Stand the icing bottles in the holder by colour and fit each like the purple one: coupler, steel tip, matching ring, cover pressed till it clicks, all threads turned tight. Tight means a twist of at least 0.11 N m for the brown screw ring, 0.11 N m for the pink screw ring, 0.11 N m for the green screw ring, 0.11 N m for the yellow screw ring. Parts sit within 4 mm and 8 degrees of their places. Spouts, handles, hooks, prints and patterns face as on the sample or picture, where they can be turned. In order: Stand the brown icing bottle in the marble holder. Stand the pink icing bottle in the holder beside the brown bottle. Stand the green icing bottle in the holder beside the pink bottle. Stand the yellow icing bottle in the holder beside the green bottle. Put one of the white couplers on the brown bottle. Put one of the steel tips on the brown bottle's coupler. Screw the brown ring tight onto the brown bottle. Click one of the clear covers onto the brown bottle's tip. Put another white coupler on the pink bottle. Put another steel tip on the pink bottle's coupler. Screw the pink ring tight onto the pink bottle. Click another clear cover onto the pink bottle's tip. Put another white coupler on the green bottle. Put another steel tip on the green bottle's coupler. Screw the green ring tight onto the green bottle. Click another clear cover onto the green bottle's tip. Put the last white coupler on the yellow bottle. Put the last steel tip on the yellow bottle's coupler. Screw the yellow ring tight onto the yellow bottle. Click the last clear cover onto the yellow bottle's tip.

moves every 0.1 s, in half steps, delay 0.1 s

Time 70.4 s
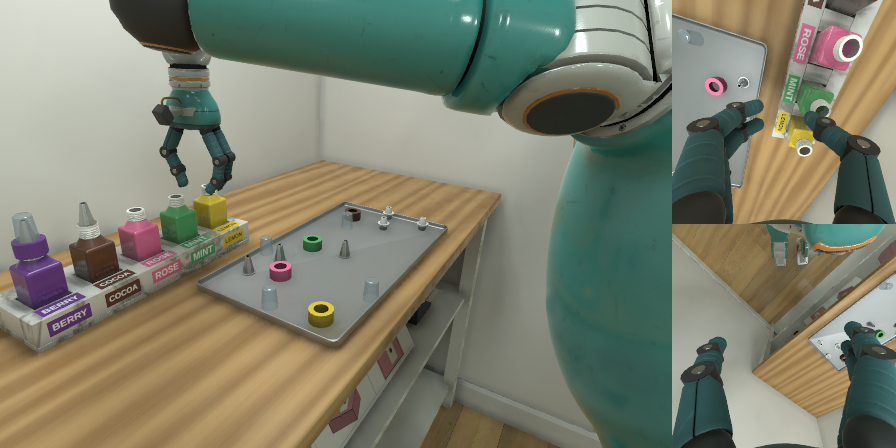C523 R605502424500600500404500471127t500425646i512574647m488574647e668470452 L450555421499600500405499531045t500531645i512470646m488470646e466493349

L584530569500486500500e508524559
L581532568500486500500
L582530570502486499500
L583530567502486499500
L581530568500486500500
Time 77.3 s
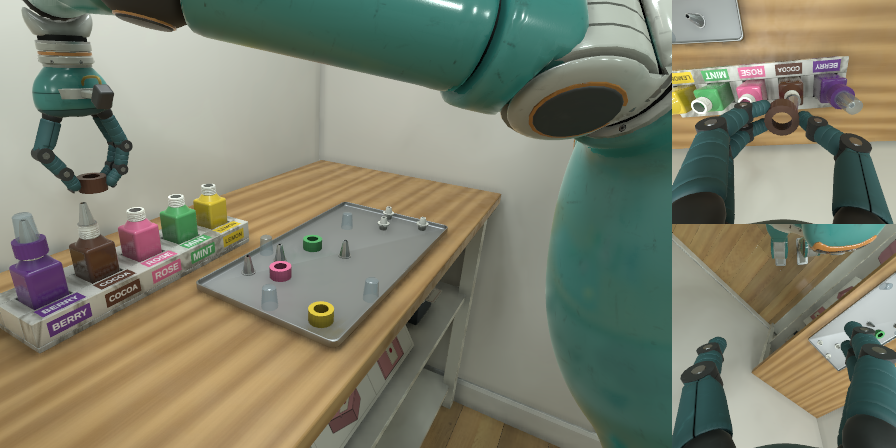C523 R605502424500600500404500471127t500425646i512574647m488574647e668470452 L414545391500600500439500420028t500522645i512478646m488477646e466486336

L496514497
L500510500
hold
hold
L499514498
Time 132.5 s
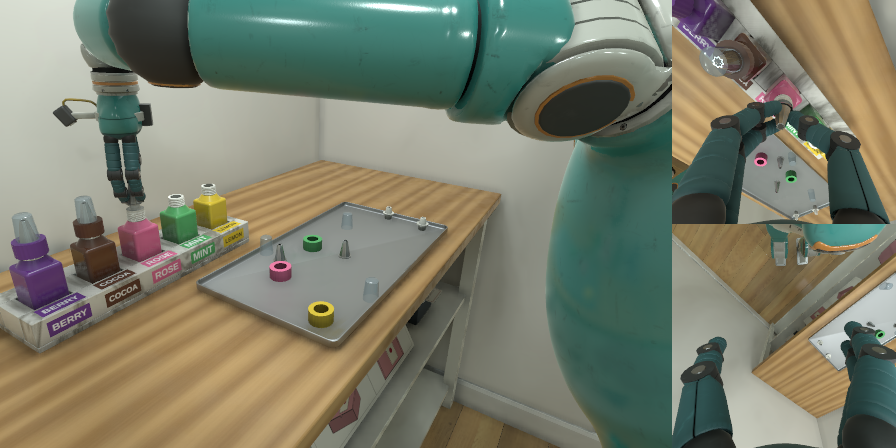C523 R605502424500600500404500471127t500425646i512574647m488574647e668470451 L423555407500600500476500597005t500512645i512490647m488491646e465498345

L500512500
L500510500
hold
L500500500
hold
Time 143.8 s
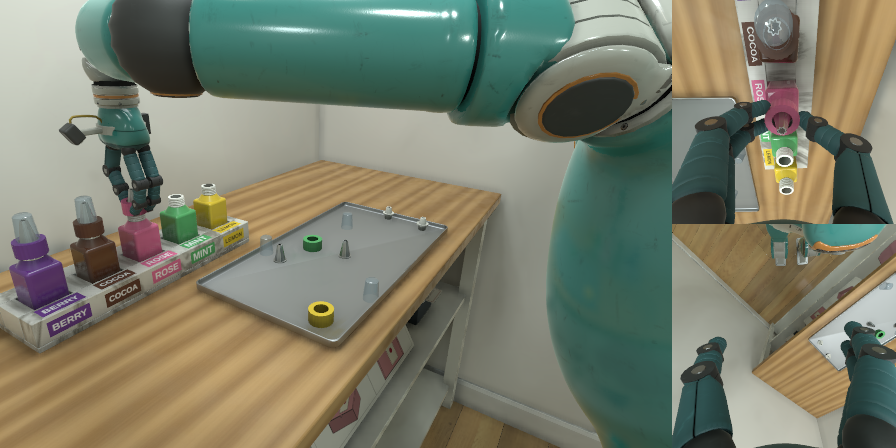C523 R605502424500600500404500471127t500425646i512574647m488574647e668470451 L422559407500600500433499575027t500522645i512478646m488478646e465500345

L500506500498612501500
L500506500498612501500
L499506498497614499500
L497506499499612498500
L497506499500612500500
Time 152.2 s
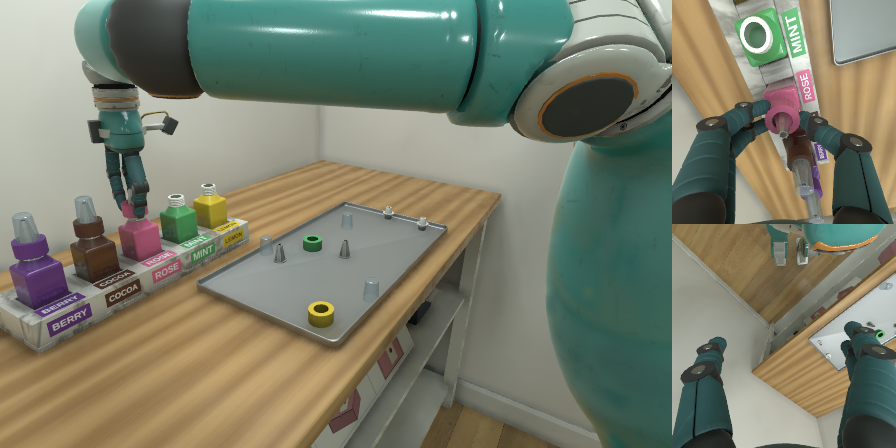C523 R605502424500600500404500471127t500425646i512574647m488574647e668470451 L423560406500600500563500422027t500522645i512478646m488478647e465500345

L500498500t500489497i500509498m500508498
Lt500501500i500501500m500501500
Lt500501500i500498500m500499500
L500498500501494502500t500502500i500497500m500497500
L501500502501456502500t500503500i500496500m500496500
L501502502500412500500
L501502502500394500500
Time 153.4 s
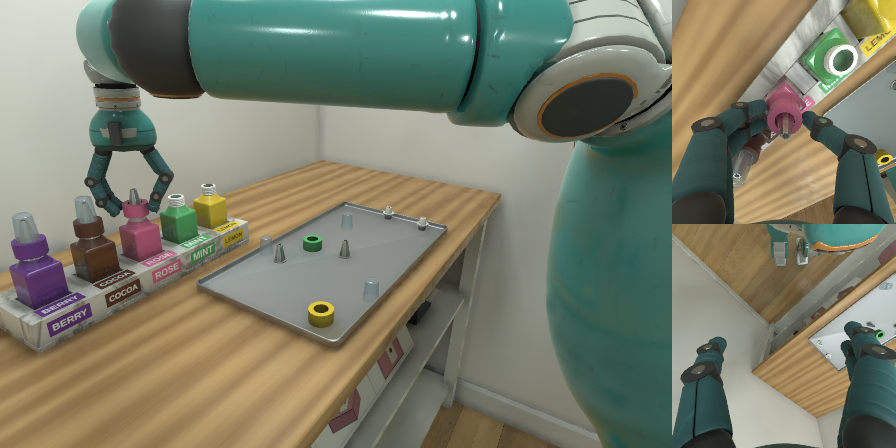C523 R605502424500600500404500471127t500425646i512574647m488574647e668470451 L423560407500600500593500536038t500528645i512473647m488472647e465500345

L501500502500390500500
L498500501500388500500t500501500
L498500501500388500500m500501499
L498500501500390500500
L498500501501390502500
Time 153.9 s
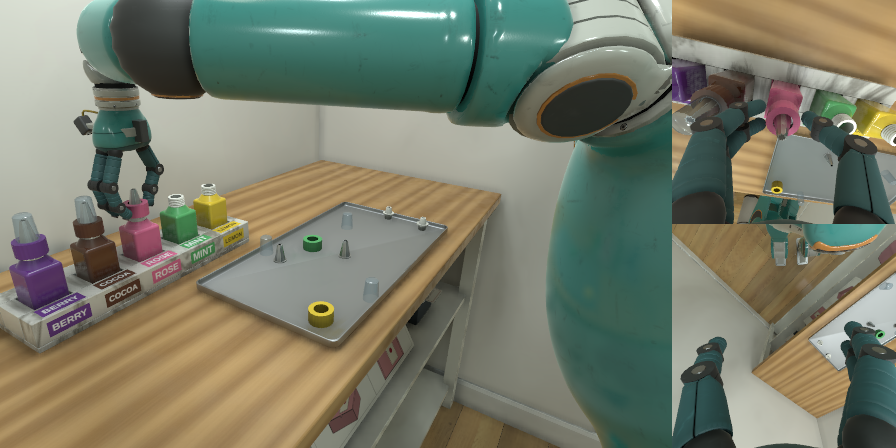C523 R605502424500600500404500471127t500425646i512574647m488574647e668470451 L422560407500600500517500599039t500529645i512472647m488472647e465500346

L497500499501390502500
L499500498500388500500
L499500498502390499500
L499500498502388499500
L499500498500388500500
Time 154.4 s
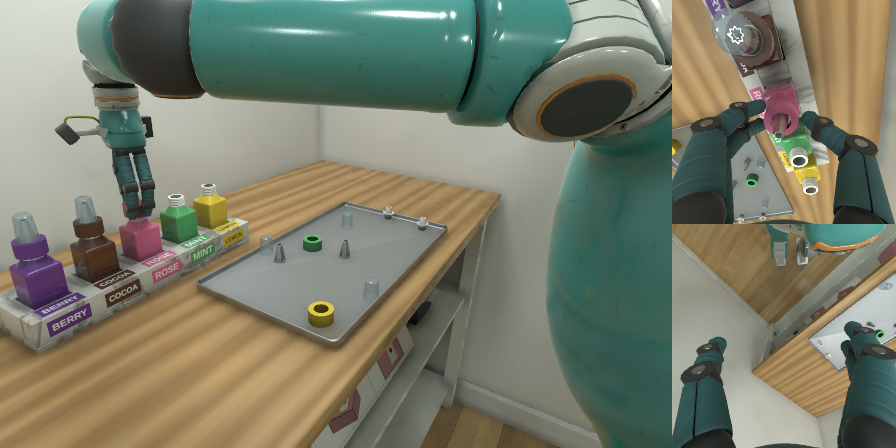C523 R605502424500600500404500471127t500425646i512574647m488574647e668470451 L422560407500600500424500565039t500529645i512472647m488473646e465500345

L500500500500390500500
L500500500500390500500
L499500498500388500500
L501500497500390500500
L501500497502390499500
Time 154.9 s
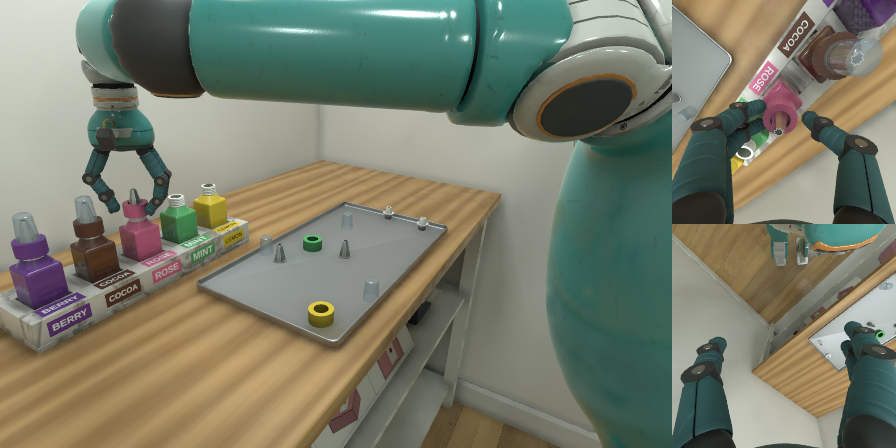C523 R605502424500600500404500471127t500425646i512574647m488574647e668470451 L422560407500600500405500468039t500529645i512472647m488472646e465500345

L502500499502396499500
L500500500500436500500
L500500500500478500500
L500500500500496500500
hold
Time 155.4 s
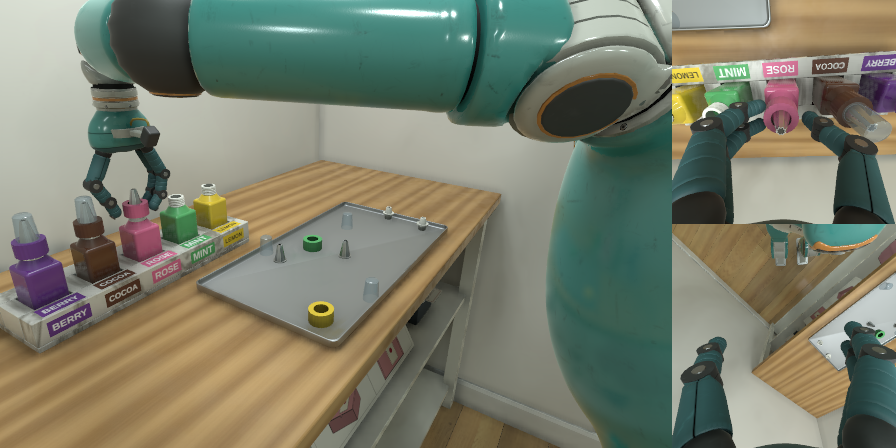C523 R605502424500600500404500471127t500425646i512574647m488574647e668470451 L422560406500600500440500420039t500529645i512472647m488472646e465499345

hold
L502500499t500496500i500505499m500504500
L504500500t500495500i500506499
Lt500495500i500506500m500504500
L500498500t500495500i500505500m500504500
Lt500499500i500499500m500504500
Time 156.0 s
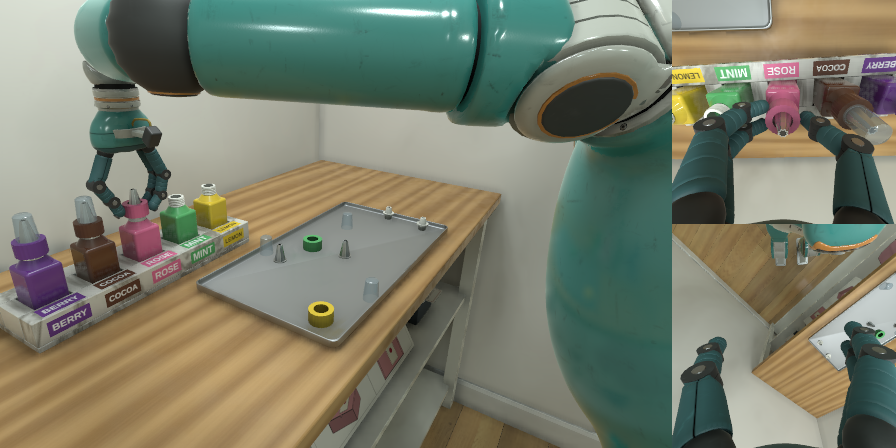C523 R605502424500600500404500471127t500425646i512574647m488574647e668470451 L423560406500600500440500420032t500525646i512476647m488476646e465499345

L500500500500508500500t500501500m500501500
L500500500500546500500t500492497i500507498m500505499
L500500500500586500500t500483494i500514496m500510497
L498500501498606501500t500486495i500511497m500509497
L498500501498610501500t500486496i500511497m500510497
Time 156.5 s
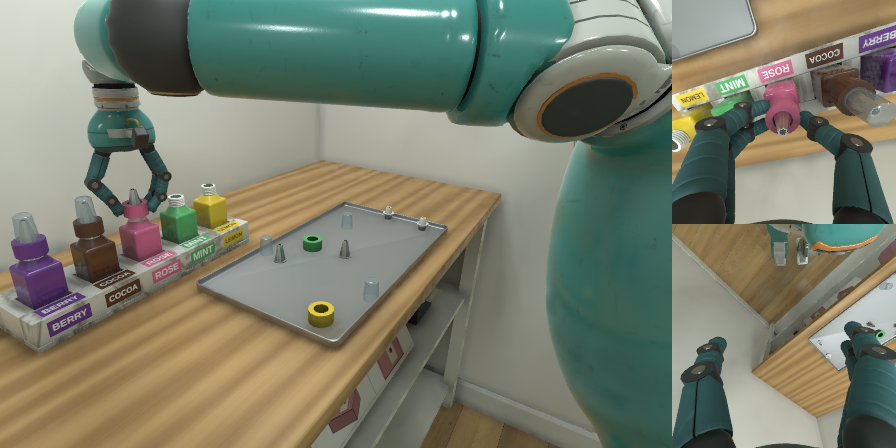C523 R605502424500600500404500471127t500425646i512574647m488574647e668470451 L423560406500600500412500452028t500523645i512477646m488478646e465499345

L500500500500610500500t500485494i500513496m500511496
L500500500500612500500
L500500500500612500500
L501500502500612500500t500485495
L501500502498612501500t500486495m500510497
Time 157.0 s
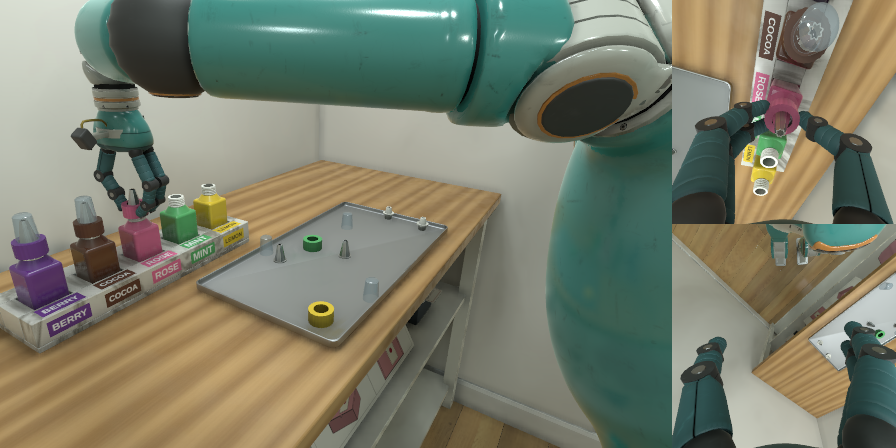C523 R605502424500600500404500471127t500425646i512574647m488574647e668470451 L422560406500600500414500551027t500522645i512477646m488478646e465500345

L501500502498612501500t500485495m500511497
L500500500500612500500i500514496m500512497
L502500499500610500500t500482493i500516495m500514495
L502500499500610500500t500481493i500517495m500515495
L500500500500612500500t500480492i500517494
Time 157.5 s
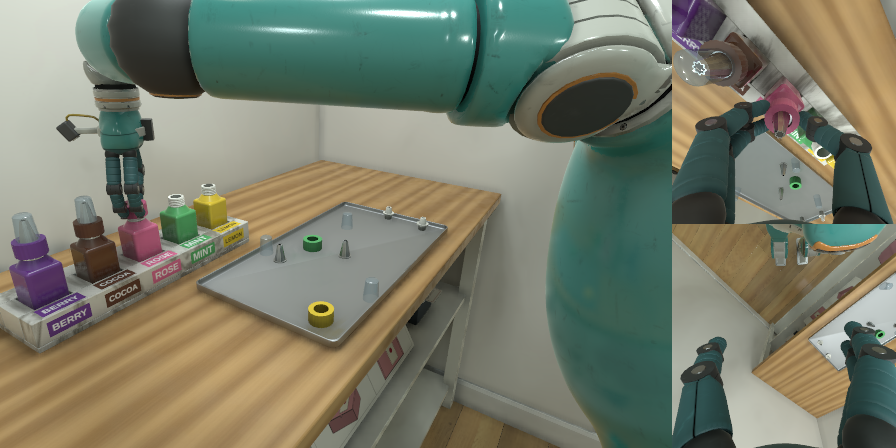C523 R605502424500600500404500471127t500425646i512574647m488574647e668470451 L423560407500600500500500600027t500522645i512478646m488478646e465500345

L500500500498610501500
L502500499498612501500
L502500499500612500500
L499500498500610500500
L499500498498610501500
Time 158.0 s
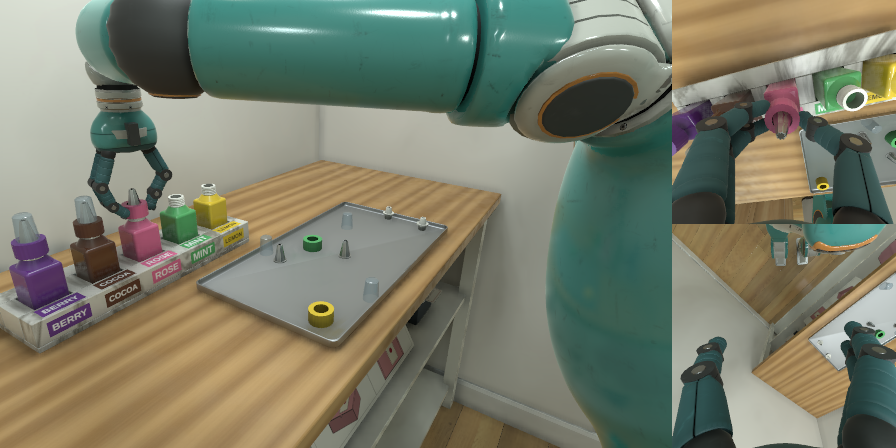C523 R605502424500600500404500471127t500425646i512574647m488574647e668470451 L423560407500600500586500551027t500522645i512478646m488478646e465500344

L499500498498612501500
L499500498500612500500
L499500498500610500500
L499500498498610501500
L500500500498602501500
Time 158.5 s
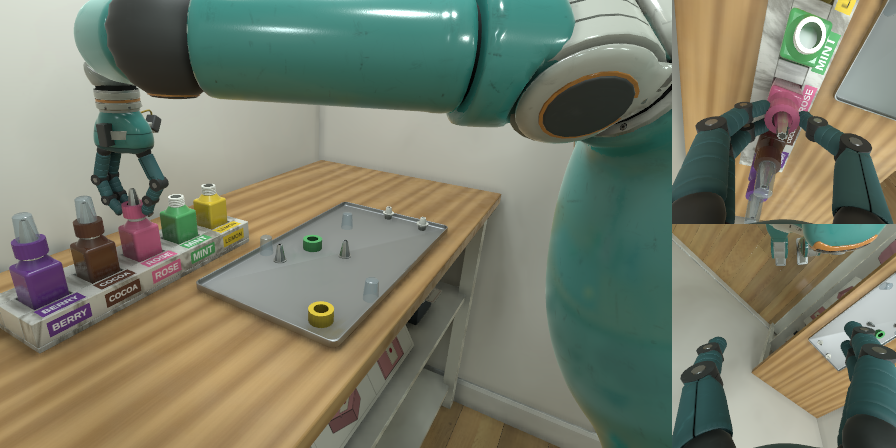C523 R605502424500600500404500471127t500425646i512574647m488574647e668470451 L423561406500600500588500452027t500522645i512478646m488478646e465500344

L500500500500564500500
L500500500500524500500
hold
hold
L500498500t500485495i500513496m500512496
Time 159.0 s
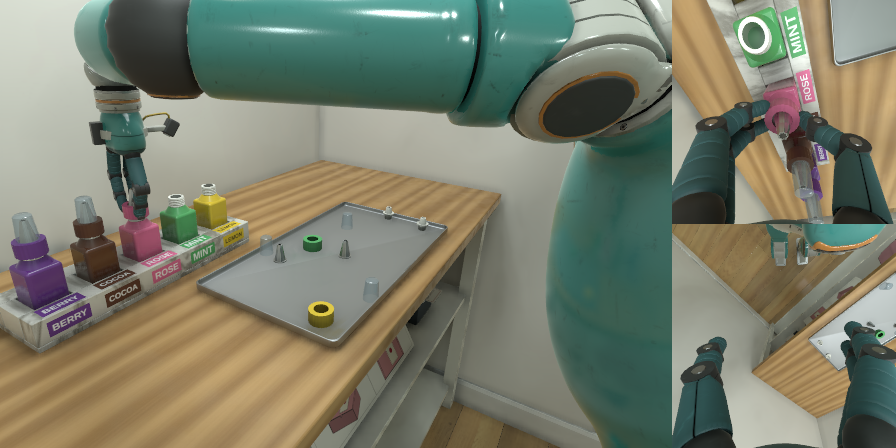C523 R605502424500600500404500471127t500425646i512574647m488574647e668470451 L423561406500600500563500422027t500522645i512478646m488478646e465500344

L500496500t500495499i500505499m500504499
Lt500501500i500499500m500499500
L500498500500492500500t500502500i500498500m500498500
L500500500500456500500t500503500i500497500m500497500
L500502500500416500500i500497500m500497500
L501502502500398500500
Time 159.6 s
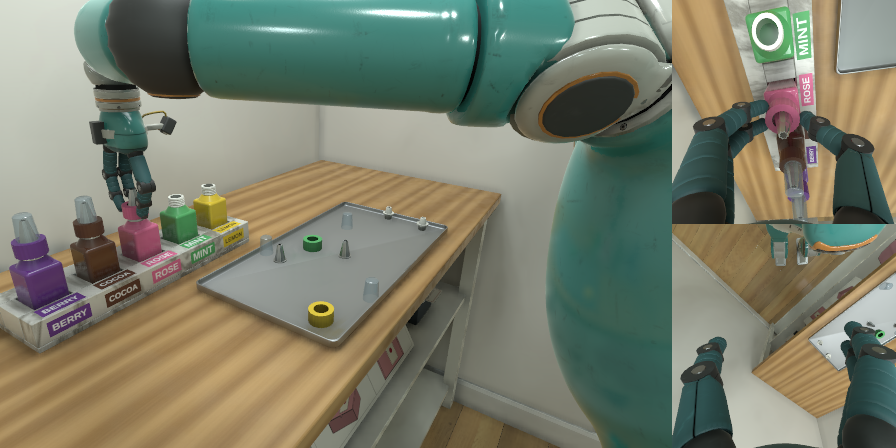C523 R605502424500600500404500471127t500425646i512574647m488574647e668470451 L423560406500600500584500446034t500526645i512474647m488475646e465500344

L501502502500394500500
L500500500500394500500t500502500i500499500m500499500
L498500501500394500500m500499500
L499500503501392502500t500502500m500499500
L499500503501394502500m500499500
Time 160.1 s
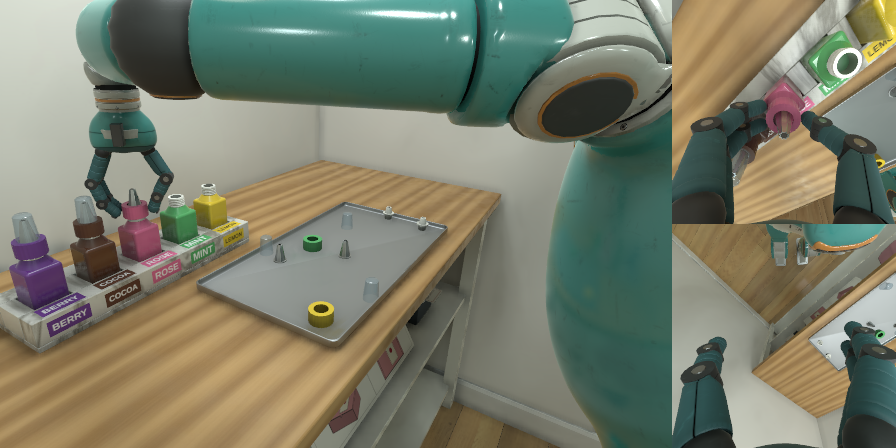C523 R605502424500600500404500471127t500425646i512574647m488574647e668470451 L423561407500600500591500542038t500528645i512473647m488473646e465500345

L500500500502394499500
L500500500502392499500
L498500501500392500500
L498500501500394500500
L500500500500392500500
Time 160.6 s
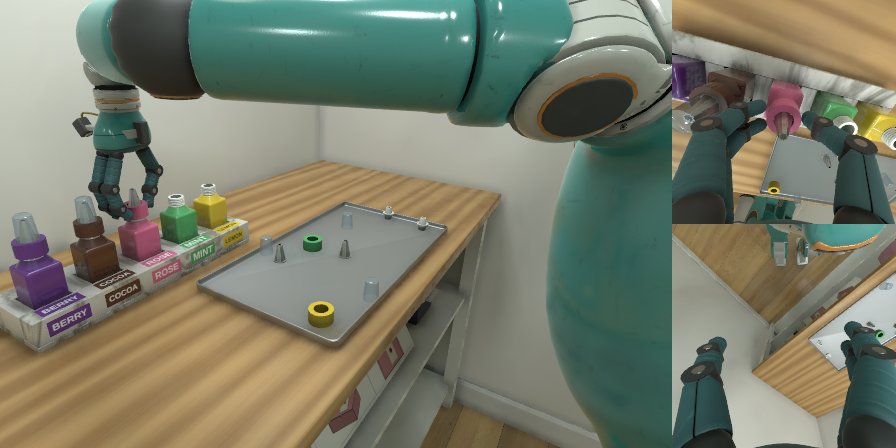C523 R605502424500600500404500471127t500425646i512574647m488574647e668470451 L423561407500600500514500599039t500529645i512473647m488473647e465500345

L499500498501392502500
L497500499501394502500
L497500499500394500500
L500500500500394500500
L500500500500392500500
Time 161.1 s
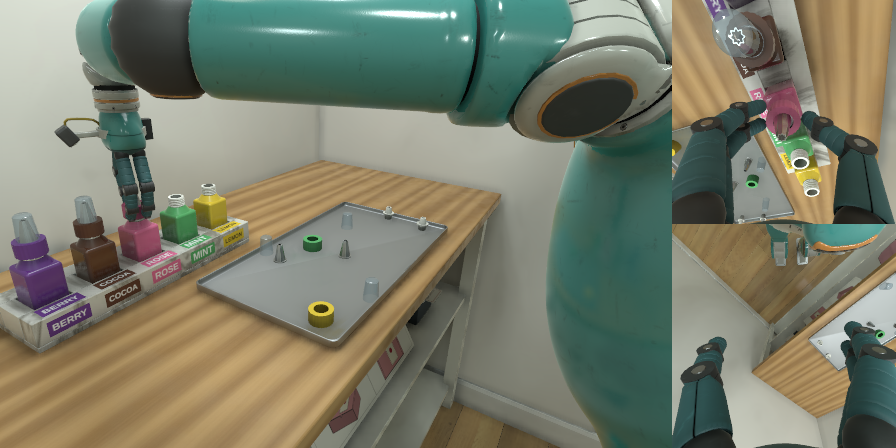C523 R605502424500600500404500471127t500425646i512574647m488574647e668470451 L422561407500600500425500566039t500529645i512473647m488473647e465500345

L499500498502392499500
L501500497502394499500
L501498497500394500500
L502498499500392500500
L500500500500392500500
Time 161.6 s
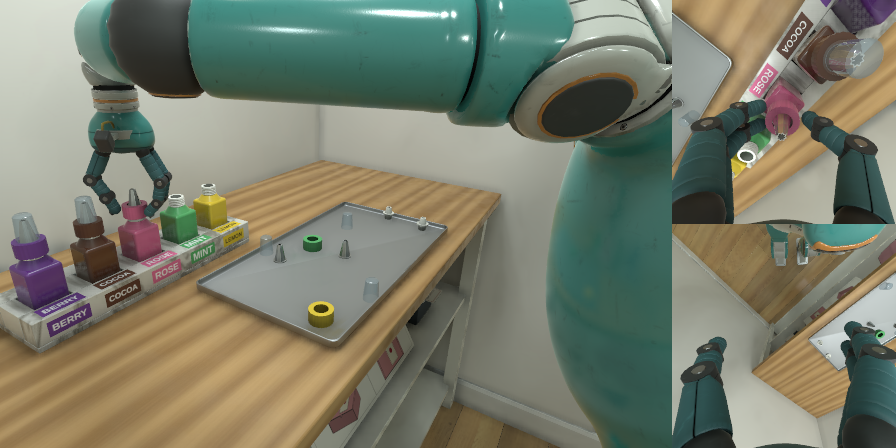C523 R605502424500600500404500471127t500425646i512574647m488574647e668470451 L422560406500600500404500472039t500529645i512473647m488473647e465499345

L500500500500400500500
L500500500500438500500
L500500500500478500500
hold
hold
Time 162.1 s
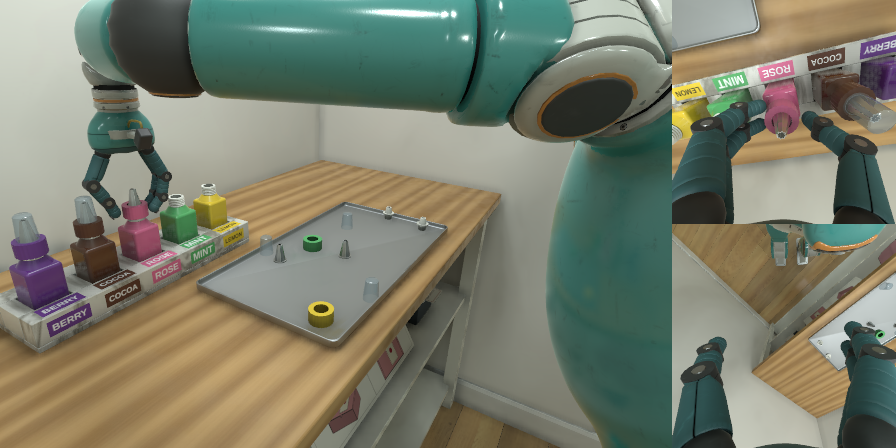C523 R605502424500600500404500471127t500425646i512574647m488574647e668470451 L422560406500600500428500431039t500528645i512473647m488473647e465500345

L500498500t500496500i500504500m500504500
Lt500495500i500505500m500505500
Lt500495500i500505500
Lt500495500i500505500m500505500
Lt500501500i500502500m500500499
L500502500500508500500t500492497i500506498m500506498
L498502501500546500500t500484494i500512496m500512496
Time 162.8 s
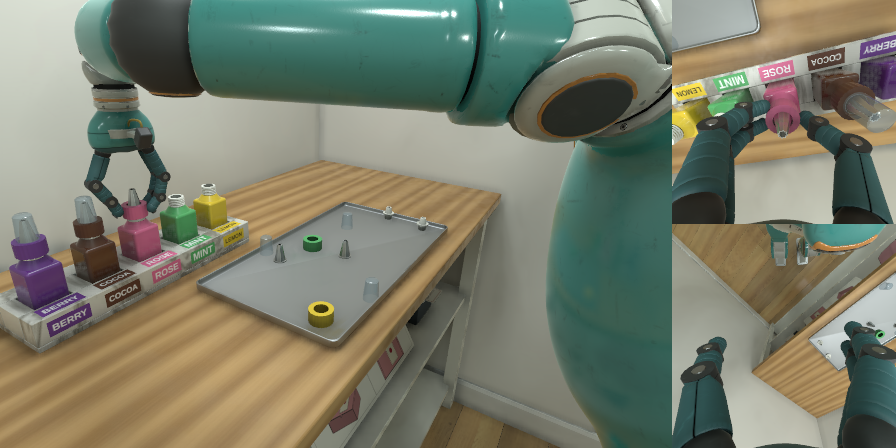C523 R605502424500600500404500471127t500425646i512574647m488574647e668470451 L422560406500600500426500432030t500524645i512477647m488477646e465499345

L498502501500588500500t500478491i500517494m500517495
L500500500500608500500
L501500502500610500500
L501500502500612500500
L498500501500614500500
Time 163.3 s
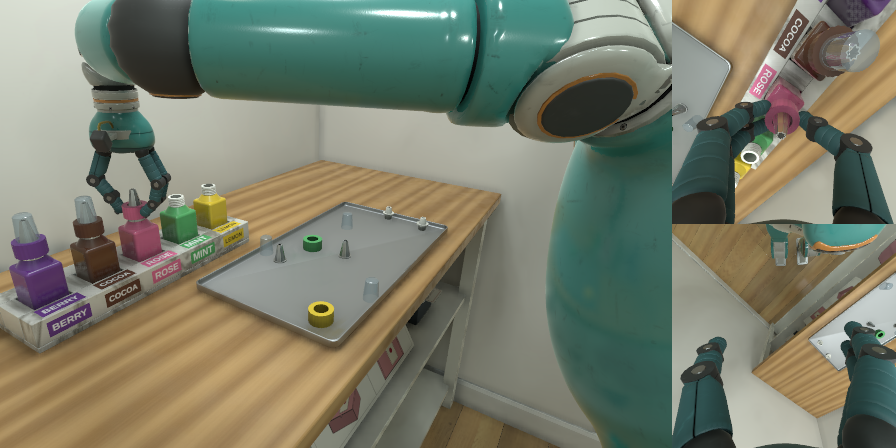C523 R605502424500600500404500471127t500425646i512574647m488574647e668470451 L422561406500600500402500519027t500522645i512478646m488478646e465500345

L500500500500612500500
L500500500499608503500
L500500500499582503500
L500500500500554500500
L500500500500538500500
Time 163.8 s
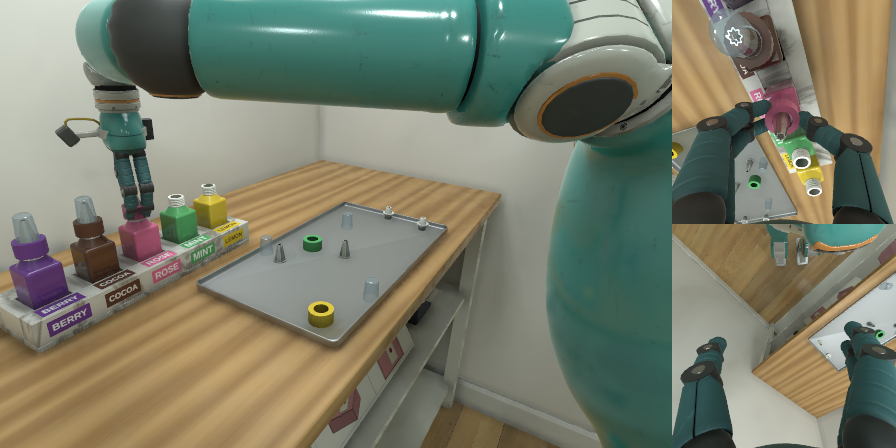C523 R605502424500600500404500471127t500425646i512574647m488574647e668470451 L422561407500600500448500585027t500522645i512478646m488478646e465500345

L500500500500536500500
L500500500500538500500
L500500500500542500500
L500500500500568500500
L500500500498596501500
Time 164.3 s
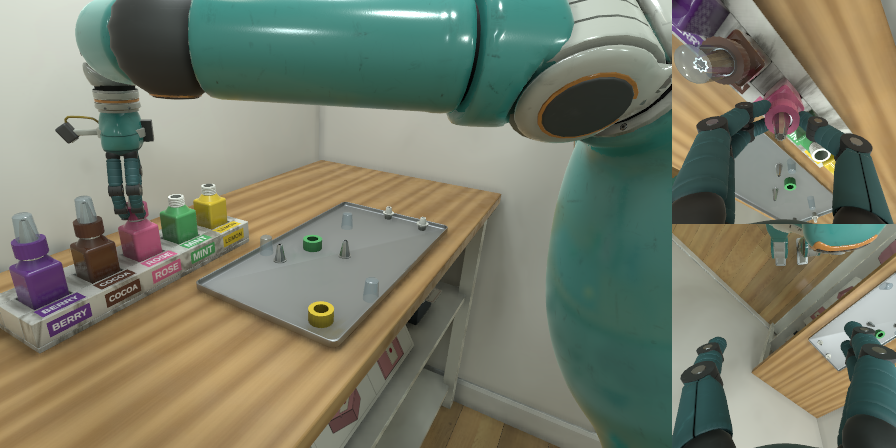C523 R605502424500600500404500471127t500425646i512574647m488574647e668470451 L422561407500600500489500599027t500522645i512478646m488478646e465500345

L502500499498608501500
L502502499500612500500
L500500500500612500500
L500500500498608501500
L500502500498592501500
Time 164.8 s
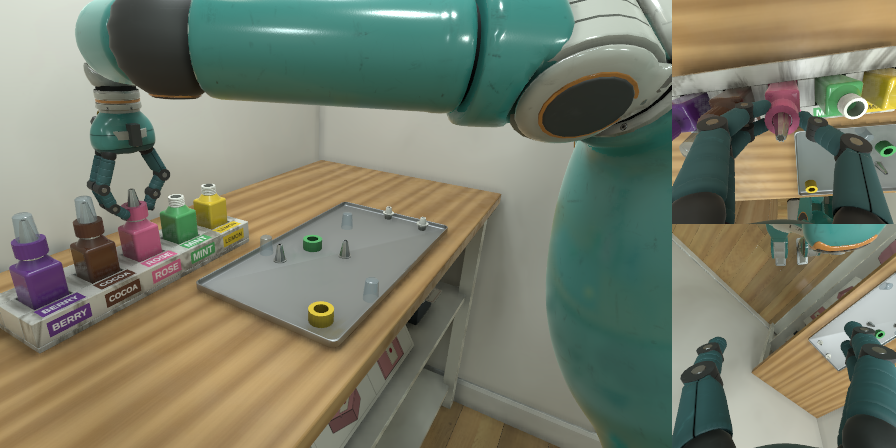C523 R605502424500600500404500471127t500425646i512574647m488574647e668470451 L423561407500600500579500561027t500522644i512478646m488478646e465500345

L499502498500576500500
L499500498500566500500
L499500498500562500500
L500502500498548501500
L500502500498530501500
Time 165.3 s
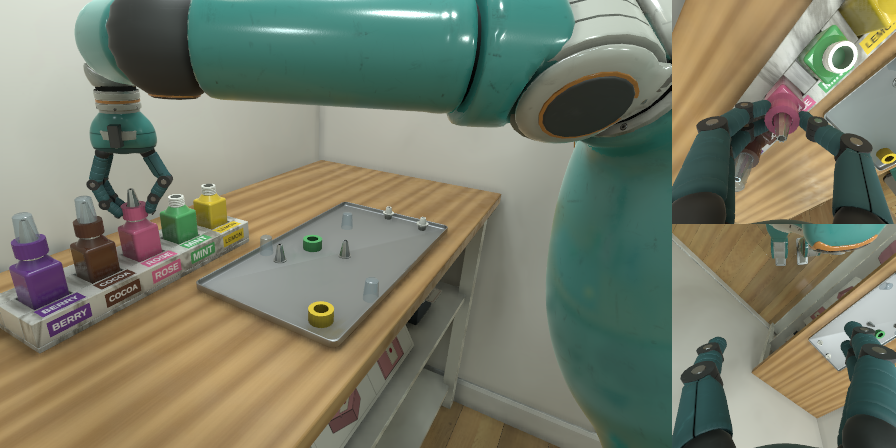C523 R605502424500600500404500471127t500425646i512574647m488574647e668470451 L423561406500600500600500505027t500522644i512478646m488478646e465500344

L500500500500522500500
L497500499500522500500
L497500499500522500500
L499500498500524500500
L499502498500534500500
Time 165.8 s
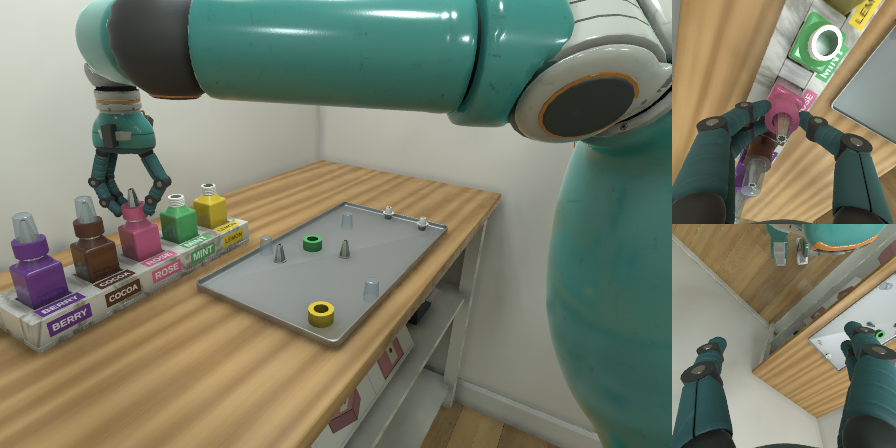C523 R605502424500600500404500471127t500425646i512574647m488574647e668470451 L423561406500600500599500484027t500522644i512478646m488478646e465500344

L497502499500542500500
L498500501500530500500
hold
hold
Lt500485495i500513496m500512496
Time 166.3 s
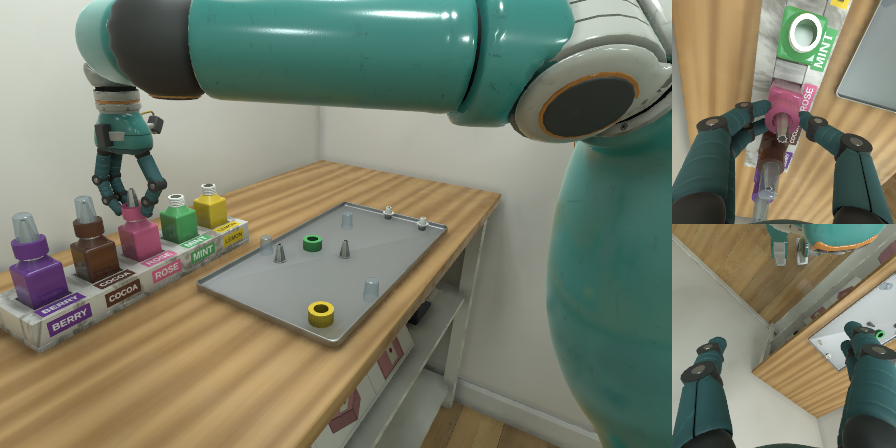C523 R605502424500600500404500471127t500425646i512574647m488574647e668470451 L423561406500600500594500465028t500523645i512478647m488477646e465500345

L500498500t500495499i500504499m500504499
Lt500501500i500499500m500499500
L500494500t500502500i500498500m500498500
L499478498t500503500i500497500m500497500
L500458500t500503500i500496500m500496500
L504444503500496500500
L509444504500492500500t500502500i500497500
L517458507500486500500t500502500
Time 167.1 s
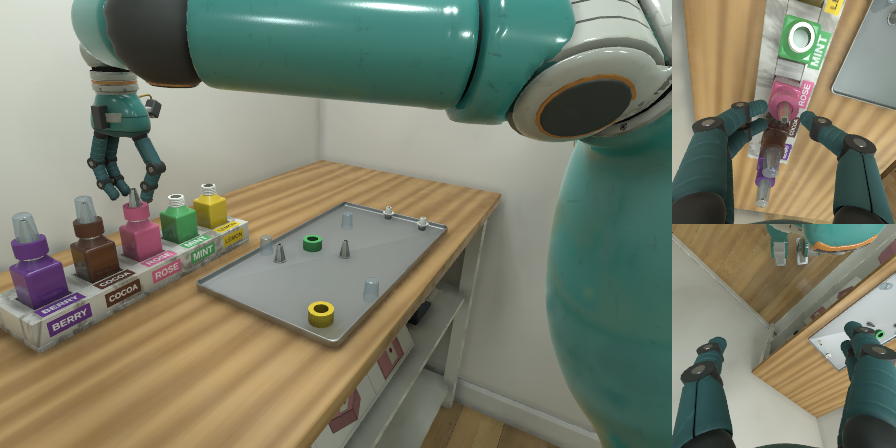C523 R605502424500600500404500471127t500425646i512574647m488574647e668470451 L423551407500600500594500467037t500527645i512473647m488473647e465496344

L523478508500478500500m500499500
L530490514500472500500i500499500
L533498516500468500500t500501500
L536504517500466500500
L536508517500464500500
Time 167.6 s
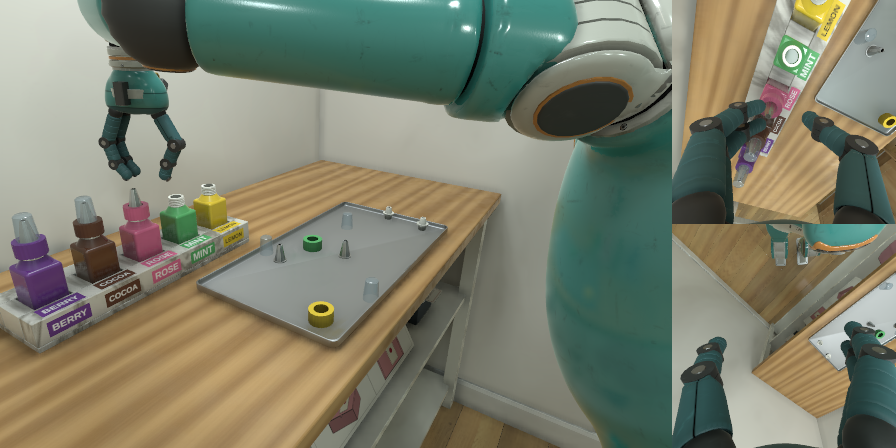C523 R605502424500600500404500471127t500425646i512574647m488574647e668470452 L431547410499600500599501490040t500529645i512472647m488472647e465494343

L536512517502464499500
L536516517502462499500
L538518516500462500500
L538520516500464500500
L536522517500464500500
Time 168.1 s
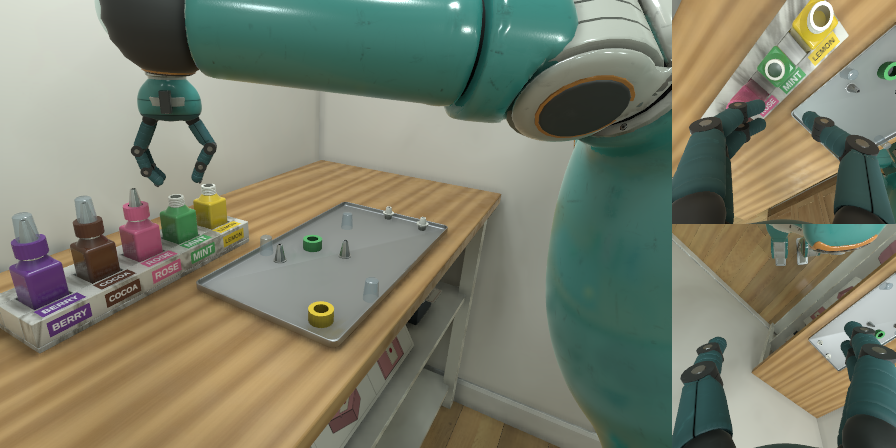C523 R605502424500600500404500471127t500425646i512574647m488574647e668470451 L441551414499600500597501524041t500529645i512472647m488472647e465495343

L536522517500462500500
L536524517502462499500
L538528516502464499500
L538530516500464500500
L538530516499462498500
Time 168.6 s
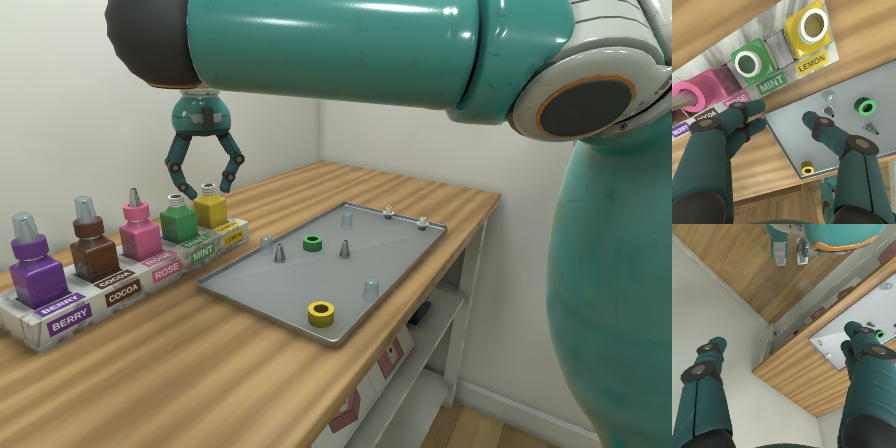C523 R605502424500600500404500471127t500425646i512574647m488574647e668470451 L451557419499600500583500556041t500529645i512472647m488472647e465499345

L536530517502464499500
L536534517502464499500
L535536515500462500500
L538536516500464500500
L536538517500464500500
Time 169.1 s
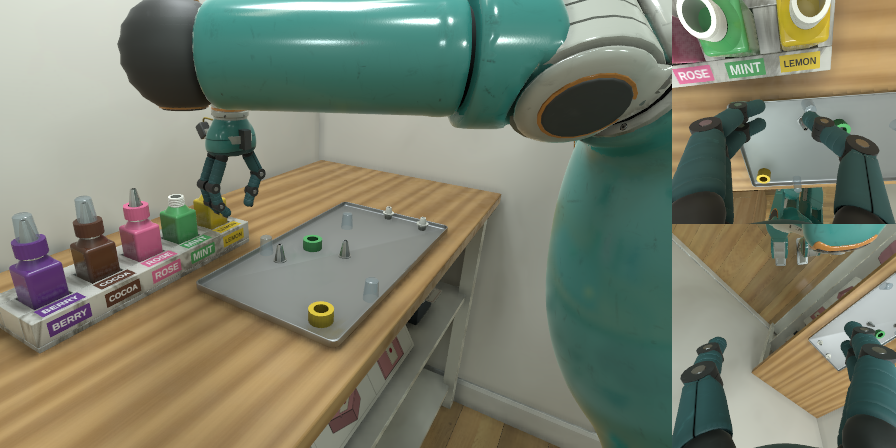C523 R605502424500600500404500471127t500425646i512574647m488574647e668470451 L461567423500600500559500581041t500529645i512472647m488472647e465504349

L536540517500464500500
L533538516500466500500
L529532512500472500500
L523524508502478499500
L514518506502486499500
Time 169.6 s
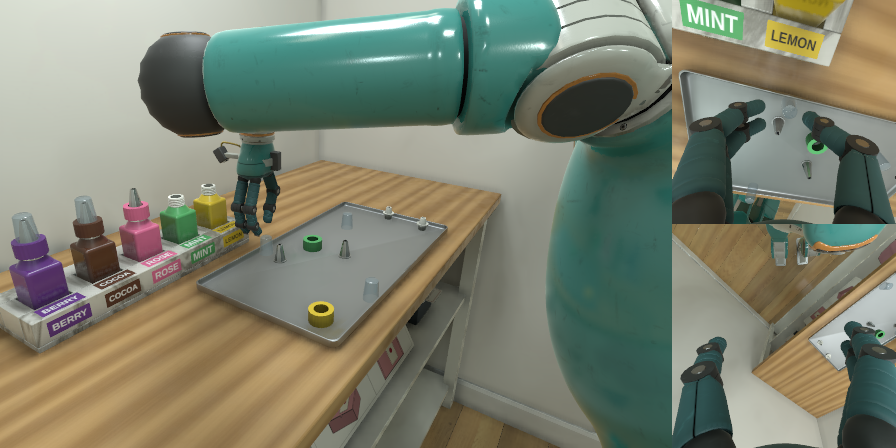C523 R605502424500600500404500471127t500425646i512574647m488574647e668470452 L470576427500600500532500595041t500529645i512472647m488472647e467511353

L507510505500492500500
hold
hold
hold
L498514501t500496500i500505500m500505500
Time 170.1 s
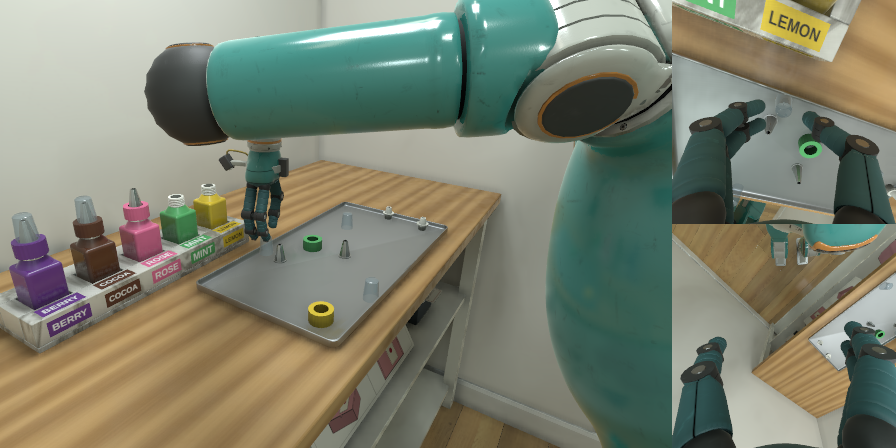C523 R605502424500600500404500471127t500425646i512574647m488574647e668470451 L472578428500600500527500596041t500529645i512472647m488472647e467512354

L499530503
L501532502t500496500m500504500
L501524502t500495499i500504499m500504499
L500514500t500499500i500501500m500501500
hold
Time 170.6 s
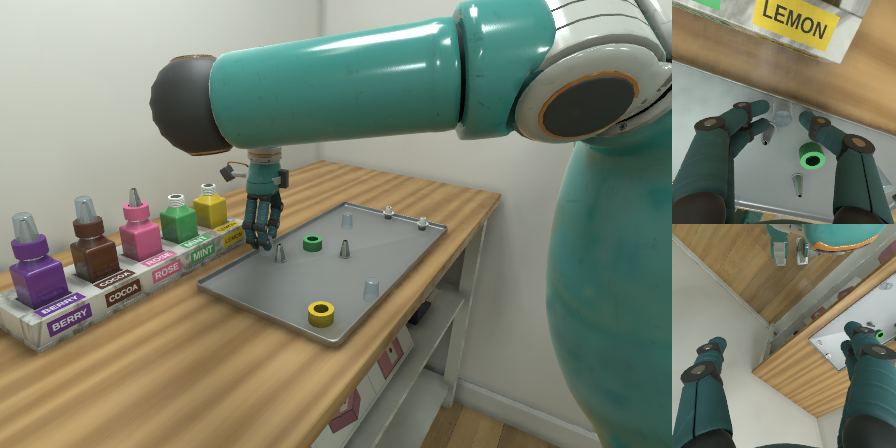C523 R605502424500600500404500471127t500425646i512574647m488574647e668470451 L472584428500600500527500596030t500524645i512477646m488477646e467515354

Lt500501501
Lm500499500
Lt500497500i500504500m500504500
Lt500495500i500505500
Lt500495500i500505500m500505500
Lt500495500i500505500m500505500
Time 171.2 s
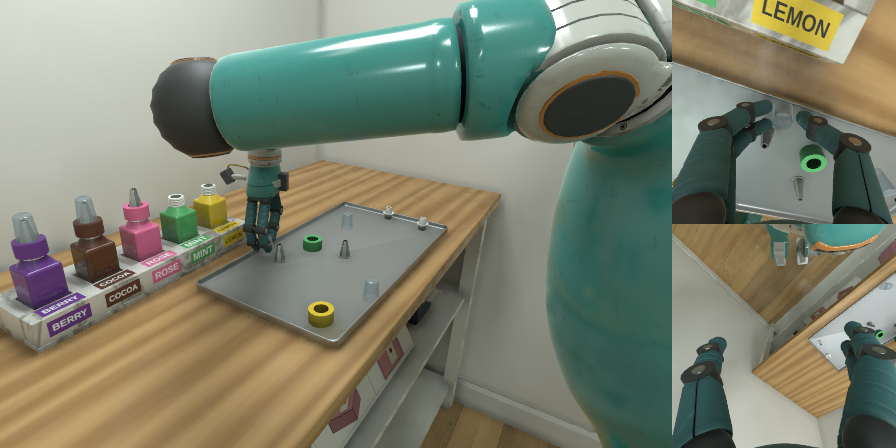C523 R605502424500600500404500471127t500425646i512574647m488574647e668470451 L472584428500600500527500596023t500521645i512481647m488480646e467515354

Lt500495500i500505500m500505500
Lt500495500i500505500m500505500
Lt500495500i500505500m500505500
Lt500501500i500500499m500505500
Lt500495498i500504498m500503499
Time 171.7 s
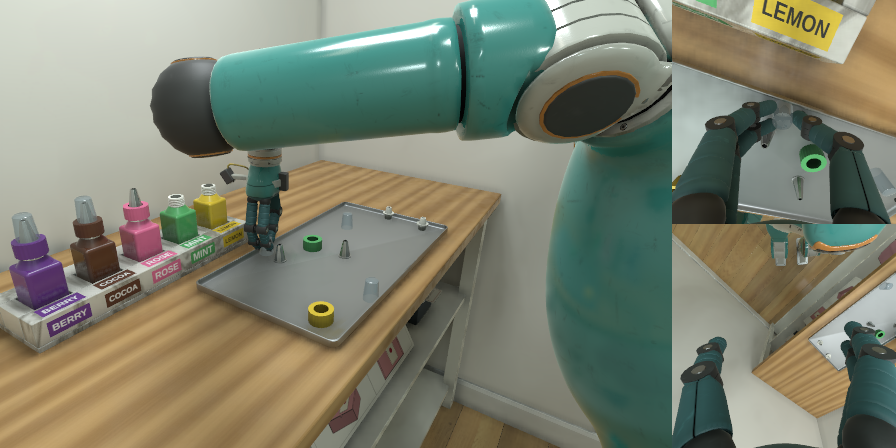C523 R605502424500600500404500471127t500425646i512574647m488574647e668470451 L472584428500600500527500596015t500517646i512484647m488485647e467515354

Lt500490496i500508497m500506497
L500498500t500489496
L498482501
L495462498m500506498
L480450492500494500500
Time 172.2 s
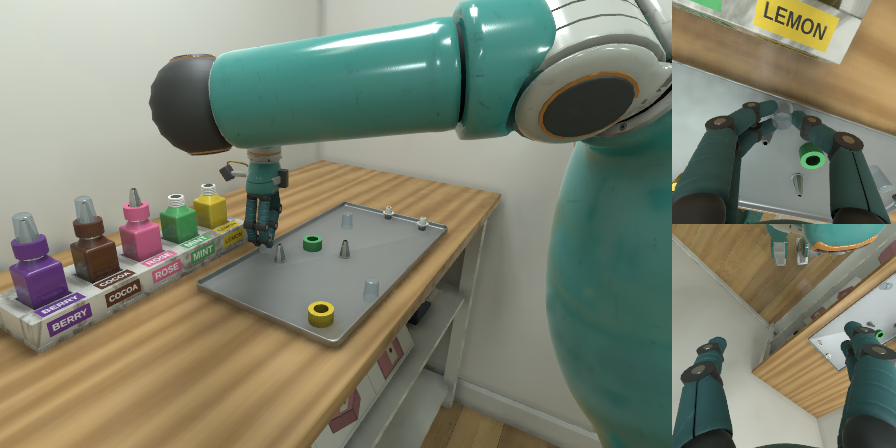C523 R605502424500600500404500471127t500425646i512574647m488574647e668470451 L471580428500600500527500596013t500516645i512485647m488486646e467513354

L464446483500486500500
L446438474500480500500
L435430471500476500500
L430430469500476500500
L427432468500474500500
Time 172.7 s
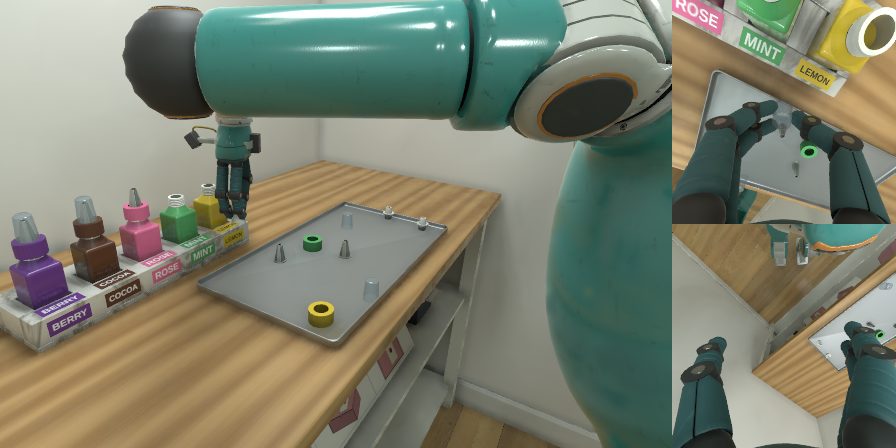C523 R605502424500600500404500471127t500425646i512574647m488574647e668470451 L456563422499600500509500600013t500516645i512485647m488486646e465502347

L423436466499472498500
L421440467500472500500
L421442465500472500500
L420446463500472500500
L425458465500474500500
